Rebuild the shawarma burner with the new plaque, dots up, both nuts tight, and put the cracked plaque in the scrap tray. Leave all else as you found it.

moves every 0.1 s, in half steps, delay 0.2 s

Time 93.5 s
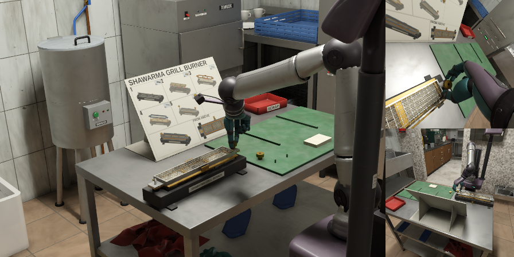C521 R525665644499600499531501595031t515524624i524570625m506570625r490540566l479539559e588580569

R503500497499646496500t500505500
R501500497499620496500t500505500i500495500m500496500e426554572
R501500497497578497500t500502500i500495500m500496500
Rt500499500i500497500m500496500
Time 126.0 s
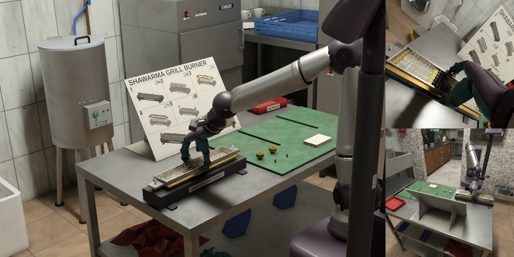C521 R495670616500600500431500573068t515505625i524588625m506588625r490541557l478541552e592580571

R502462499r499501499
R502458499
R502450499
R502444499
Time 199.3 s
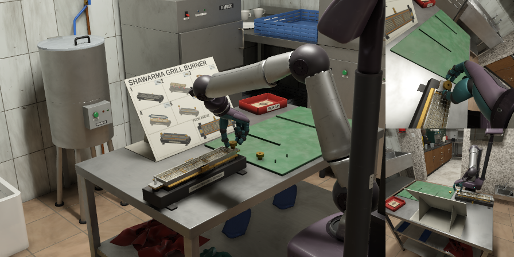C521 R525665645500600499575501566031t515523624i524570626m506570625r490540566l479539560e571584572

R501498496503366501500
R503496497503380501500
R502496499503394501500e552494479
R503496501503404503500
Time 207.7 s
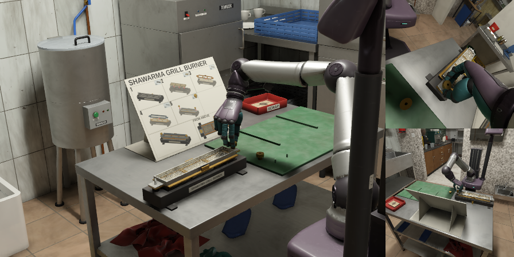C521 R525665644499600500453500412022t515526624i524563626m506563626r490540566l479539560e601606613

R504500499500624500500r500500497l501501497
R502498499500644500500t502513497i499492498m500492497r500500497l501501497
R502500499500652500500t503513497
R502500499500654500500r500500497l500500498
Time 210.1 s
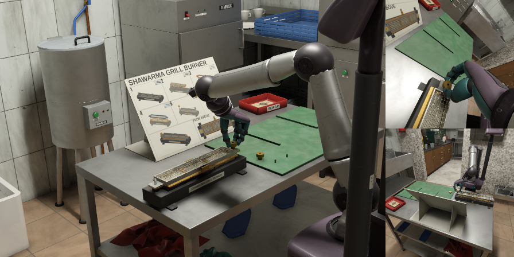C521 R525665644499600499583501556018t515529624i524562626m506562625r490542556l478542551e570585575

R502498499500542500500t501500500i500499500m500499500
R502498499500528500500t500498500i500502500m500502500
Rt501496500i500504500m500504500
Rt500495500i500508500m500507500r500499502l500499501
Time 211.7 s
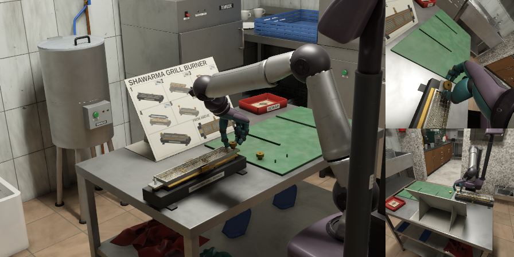C521 R525665645499600499575501566032t515523624i523570626m507570625r490541565l478540558e572584573

R502498495503366501500
R501496497503380501500
R504496499503392503500e550492480
R503496501503402503500
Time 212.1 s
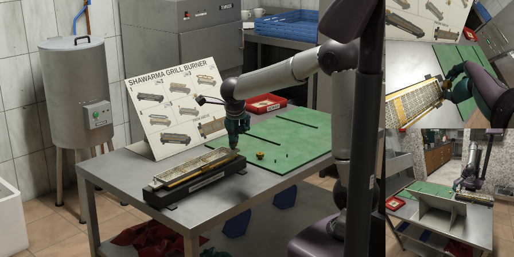C521 R525665644501600498506502600032t515523624i523570626m507570625r490540566l479539559e586579562

R505496502503408503500e543500514
R503496503503410503500
R503496503501410502500
R501496504501406502500
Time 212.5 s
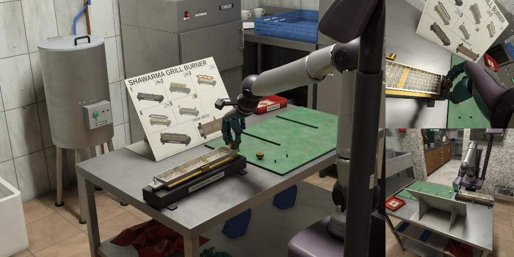C521 R525665644501600499453502588032t515523624i523570626m507570625r490540566l479539559e593578560

R501496502499392504500
R501496502499376504500
R501494502499362504500
R499494498499352504500i501501500
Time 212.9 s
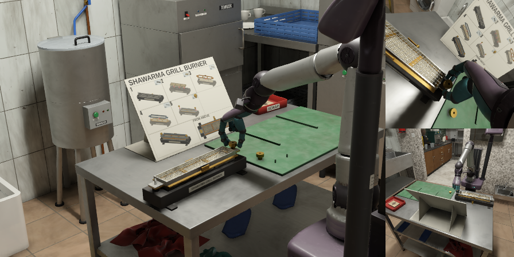C521 R525665644502600500417502555032t515523624i523570626m507570625r490540566l479539559e599579567

R499496498499346504500
R503498501499344503500t500504500i501494500m500495500
R505500502498342501500t500505500i500494500
R504502501497348499500i500494500m500495500
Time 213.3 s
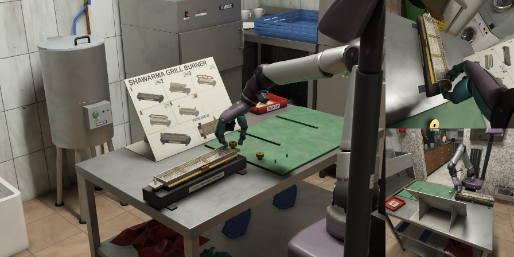C521 R525665644501600501401501484031t515523624i523569626m507570625r490540566l479539559e607588589

R504502501497386499500t500504500i500494500m500495500
R503502501497430499500t499499500i500498500m500495500
Rt499501500i500497499m500499500
R502502499499494498500t500506498i499495498m500498498
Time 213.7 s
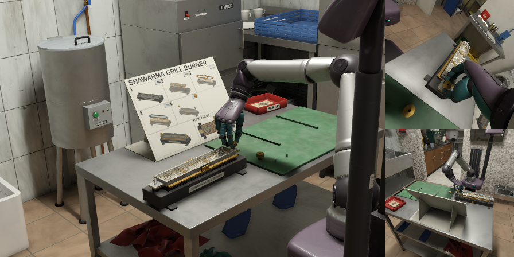C521 R525665644499600501442500418021t516527625i524563626m507564626r490540566l479539559e603602610

R502500499499538498500t501512497i499492497m499495497r500500497l500500498
R502500499499584498500t501515496i498491497m499493497
R504498499500622500500r500500497l501500497
R502498499500640500500r500500497
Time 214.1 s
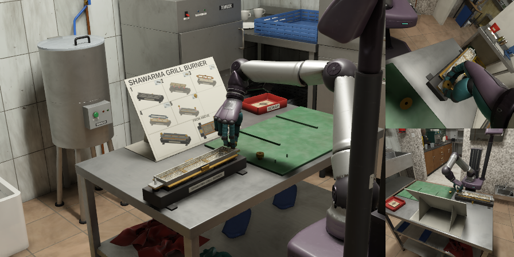C521 R525665644500600500450500413019t515528624i524562625m506562625r490540565l479539559e601604612

R502498499500648500500l501501498
R502500499500652500500r500500497l500500498
R503500501503654501500
R504500501503652501500t503513496r500501497l500500498
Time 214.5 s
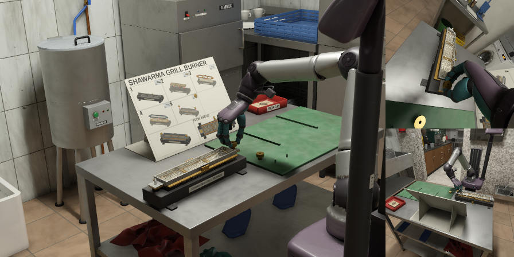C521 R525665644501600500407501462018t514529624i524561625m506562625r490540561l479540556e608592596

R504498501503636501500
R504498501503618501500
R504498499503602501500r500501498l500501498
R504498499503594501500
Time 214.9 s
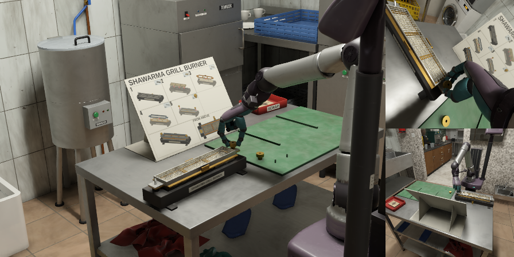C521 R525665644501600499408502539018t514529624i524561625m506562625r490541558l479540553e601580573

R503498497503590501500
R501498497503590501500r500502499l500501499e465496468
R501498497503592501500
R502498499502600499500
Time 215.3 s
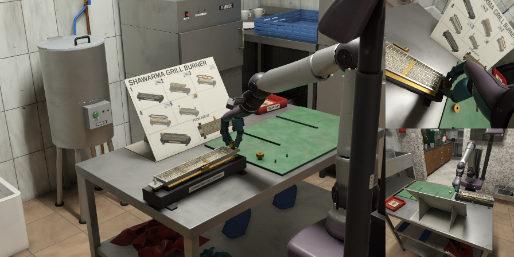C521 R525665644501600499440501580018t515529624i524562625m506562625r490541556l478541551e595578562

R502498499502608499500
R503498501502620499500e440512533
R502498499504632499500
R502498499503642497500
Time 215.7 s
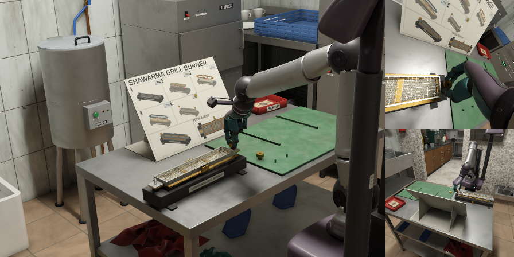C521 R525665644500600498487502599018t515530624i524562625m506562625r490543556l478542551e589578561

R502498499503648497500
R502498499501652497500
R501498497501652497500
R501498497499632498500m500495499
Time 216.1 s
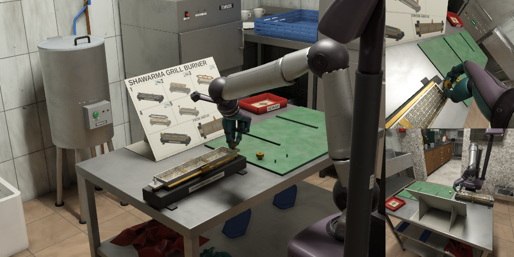C521 R525665645499600499555501583018t515529624i524562625m506562625r490543556l478542551e577581568

R501498497499596498500
R501498497499562498500t501507499i499496499m500497499
R501498497499540498500t501500500i500499500m500500499
R501498497499526498500t500498500i500502500m500502499
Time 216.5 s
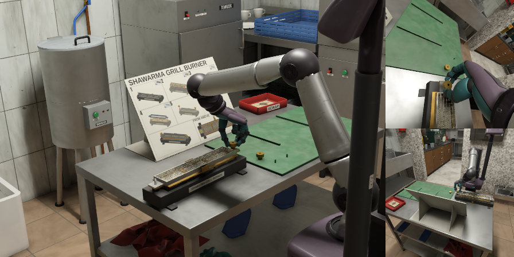C521 R525665645499600500596501526018t514529624i524561625m506562625r490543556l478542551e563589578

Rt500496500i500504500m500504500
R502498499500508500500t500496500i500504500m500504500
Rt500498500
Ri500504500m500503500r500499502l500499501
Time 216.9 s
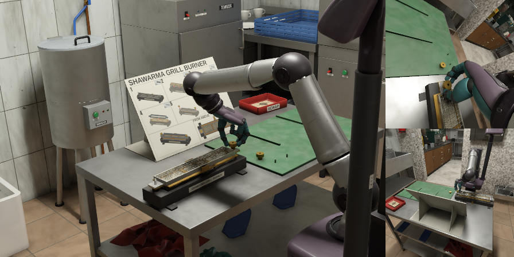C521 R525665644500600500600500509023t514526624i524564626m506564625r490543556l478542551e560592581

Rt501500500r500498504l500499504
Rm500502500r500497505l501498506
R502498499500476500500r500499506l500500504
R502498499500432500500l500500503
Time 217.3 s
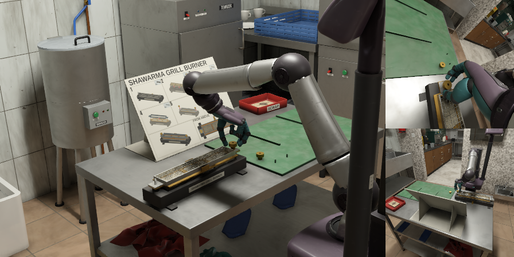C521 R525665644500600500600500507030t514524624i524569626m506568625r490542558l478541552e560592581

R502498499498388501500r500500504
R504498499500360500500l500500502e593442434
R504498499500348500500l501499502
R501498497500344500500r500500501l501499502
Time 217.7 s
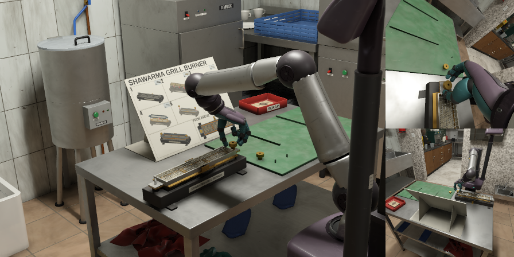C521 R525665645500600500595500532031t515524624i524569626m506569625r490541564l478540557e564588577

R501498496502348499500
R501496496503356501500
R502498495503366501500
R504496499503380501500
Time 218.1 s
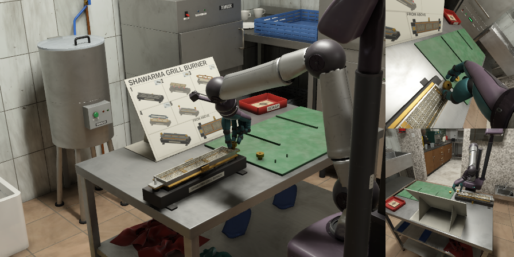C521 R525665645500600499542501591031t515524624i524569626m506570625r490540566l479539559e580580567

R504496499503394501500e549494478
R503496501503404503500
R503496503501408504500e541500513
R503496503501410504500
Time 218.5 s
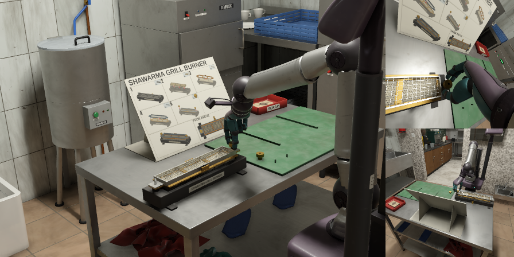C521 R525665644501600498477502597031t515524624i524569626m506570625r490540566l479539559e590578559

R503496503501410504500e542506544
R501496504501406504500
R501496502501392504500
R501494502499376504500
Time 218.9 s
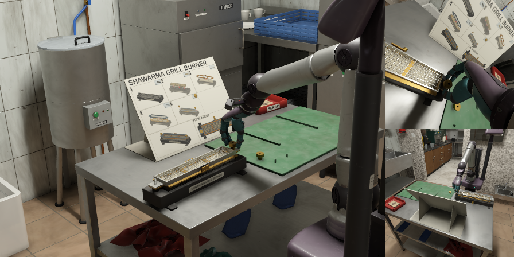C521 R525665644502600499434502575031t515524624i524569626m506570625r490540566l479539559e595578562

R501494502499360504500
R499494498499350504500i501502500
R500496500499346504500
R503498501499344503500t500504501i500495500m501496501
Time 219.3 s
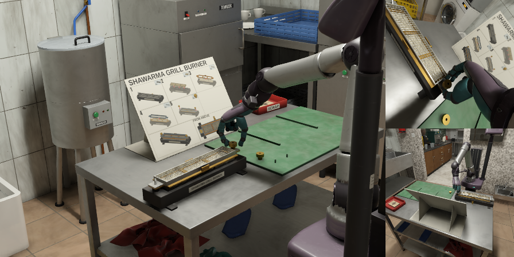C521 R525665644502600500403502524030t515524624i523568625m506570625r490540566l479539559e604582577

R504500501498344501500i500495500
R504502501497348499500t500505500i500495500m500495500
R504502501497384499500t500500499i500494500m500494500
Rm500494500
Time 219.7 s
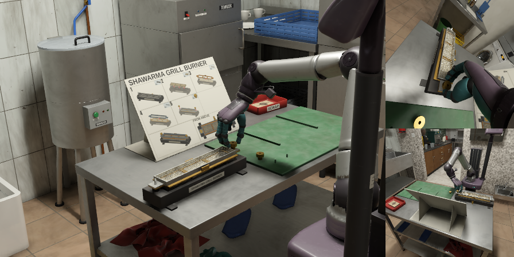C521 R525665644500600501416500445025t515526625i524566626m507567626r490540566l479539559e607596601

Rt500501500i500499500m500499500
R504500501499494498500t500507499i499497499m500498498
R503500501499536498500t501513498i499495498m500495497r500500497l500500497
R502500499500582500500t501515496i498492497m500492496l501500497
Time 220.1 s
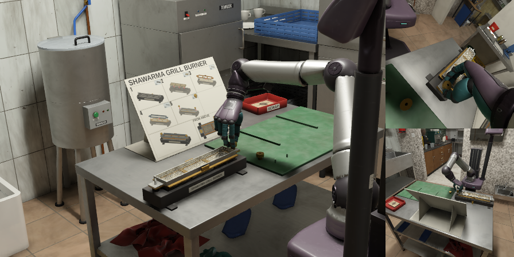C521 R525665644499600500453500412022t515526624i524563626m506563626r490540566l479539559e601605612

R501498497502622499500r500500497
R502500499500642500500t501513496r500500497l501501498
R502498499500650500500l500500498
R502500499501652502500i499493498r499500497l500500498
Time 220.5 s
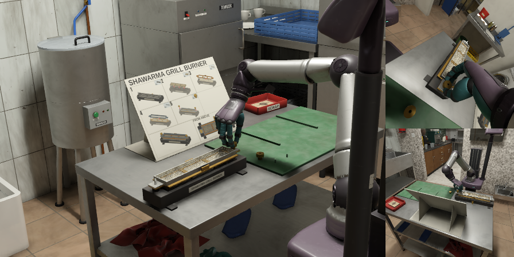C521 R525665644500600500428500430019t515529624i524562625m507563625r491540563l479539557e605599606

R502500499501652502500r499500497l500500498
R504500501503652501500
R504500501503636501500m499493498r500501497l500501498
R504498501503618501500
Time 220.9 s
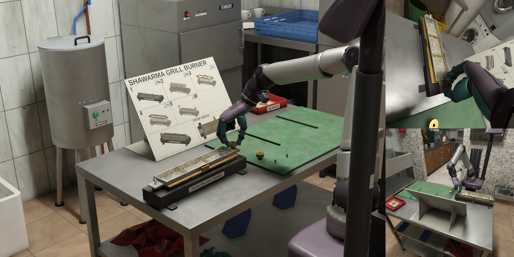C521 R525665644501600499400501502019t514529624i524562625m507563625r490540560l479540554e607585584

R504498499503602501500
R504498499503594501500t502513497r500501499l500501499
R502498499503592501500
R502498499503590501500e465496468
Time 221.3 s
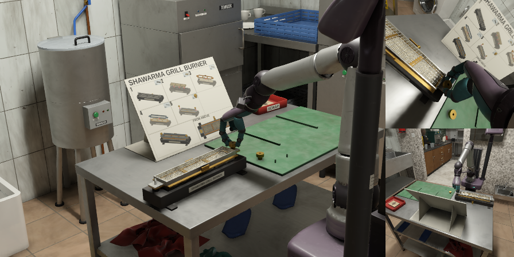C521 R525665644501600499423501564018t515529624i524562625m506563625r490541557l478541552e597579565

R502498499503592501500r500502499
R502498499503598501500
R503498501502606499500
R503498501502618499500
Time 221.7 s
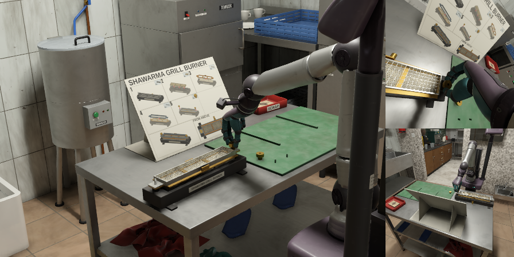C521 R525665644500600499461501592018t515530624i524563625m506563625r490542556l478542551e592578560

R503498501502632499500
R503498501504642499500
R502498499501650497500
R502498499501652497500
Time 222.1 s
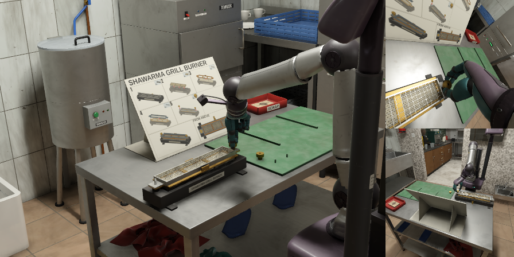C521 R525665644499600499519502598018t515529624i524563625m506563625r490543556l478542551e585579564

R502498499499652498500
R501498497499632498500
R501498497499596498500
R501498497499562498500t501507498i499497499m500497499
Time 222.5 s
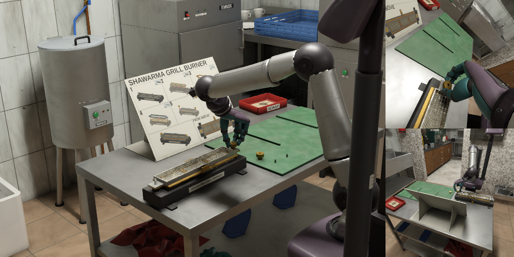C521 R525665645499600500584501555019t515529624i524562625m506562625r490543556l478542551e570585575

R502498499499540498500t500499500i500499500m500499500
R502500499497526499500t500498500i500502500m500502500
Rt500496500i500504500m500504500
R502500499t500495500i500507500m500507500r500499502l500499501
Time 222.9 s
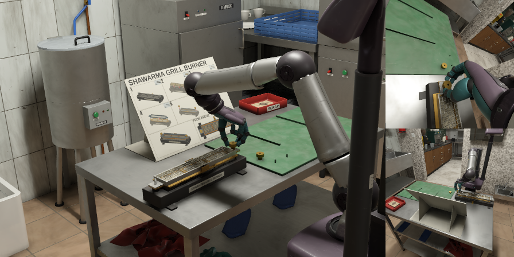C521 R525665644500600501599500514020t515528624i524563625m506563626r490543556l478542551e562591581

Rt500497500i500506500m500506500r500497503l500499504
Ri500503500m500503500r500499505l500499503
Rr500499503l501499505
Rt500501500r500500502
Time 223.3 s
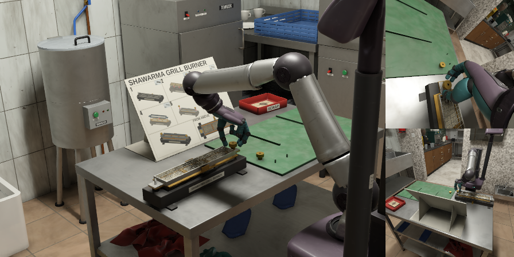C521 R525665644500600500600500508032t515523624i524569626m506570626r490542558l478541553e561592583

R502498499501478502500r500500502l501499504
R504498499501436502500r500500502l500500502
R504496499501396502500r500500502
R503496497500370500500r500500502l500500501
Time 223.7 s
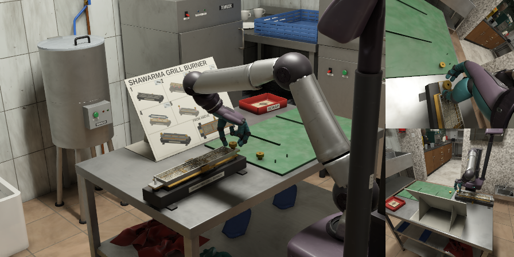C521 R525665645500600499600500509032t515524624i524570626m506570626r490541562l479539558e561592582

R501498497502358499500r500500502
R501498497502354499500r500500502
R501498497502352499500
R503498497502352499500r500499501
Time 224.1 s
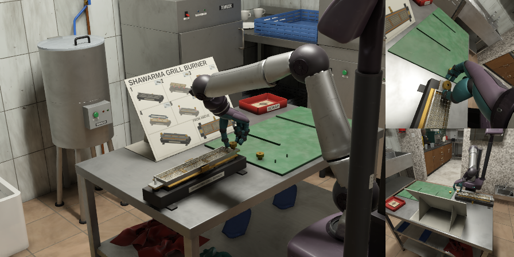C521 R525665645500600499578501563031t515524624i524570626m506570626r490541564l478539559e571584573

R503498497503360501500
R503498497503374501500
R502496499501388504500
R503496501503398503500e544496492
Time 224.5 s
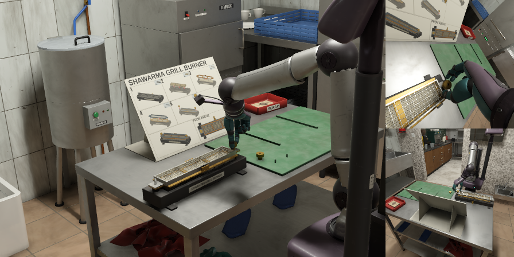C521 R525665644501600499511501599031t515524624i524570626m506570626r490540566l479539560e585579563

R503496503503406503500
R503496503503408503500e541504525
R503496503501408502500
R501496504501404502500
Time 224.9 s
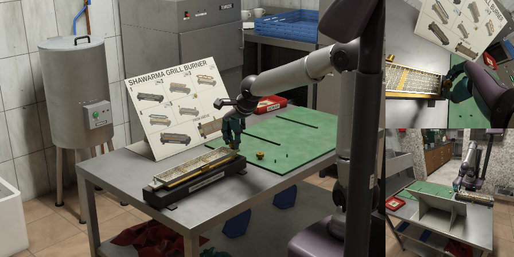C521 R525665644501600499456502590031t515524624i524570626m506570626r490540566l479539560e592578559

R501494502499398504500
R499494503499388504500
R501494502499374504500
R499496498499362504500
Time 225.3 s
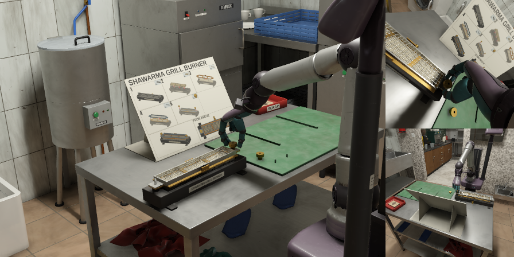C521 R525665644502600500418502557031t515524624i524570626m506570626r490540566l479539560e598579566

R502496499499356504500
R503498501497354503500
R503498501499354503500
R503500501498354501500t500505500i500495500m500494500
